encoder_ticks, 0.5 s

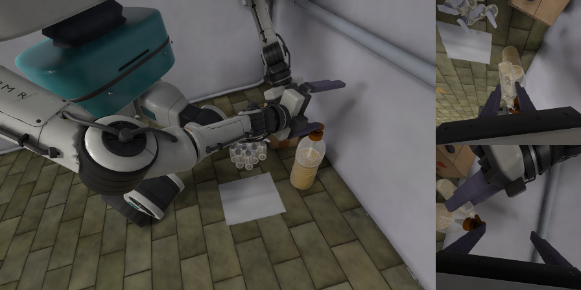R joints 51 -9 -108 57 125 23 33, 474 290 420, 51 82 -28, 15 24 96, 126. L joints 21 65 -71 100 25 -21 39, 410 294 293, 49 -27 -83, 45 89 -2, 37. Torso joints 13. Camera 500 -226 833, -43 49 -76, 84 52 -15
2627,1945,816,2695,3474,2309,2425,126,2281,2785,1238,3185,2336,1807,2487,37,13

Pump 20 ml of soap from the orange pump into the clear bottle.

2695,1951,776,2766,3637,2341,2339,128,2283,2786,1237,3188,2338,1806,2486,33,11
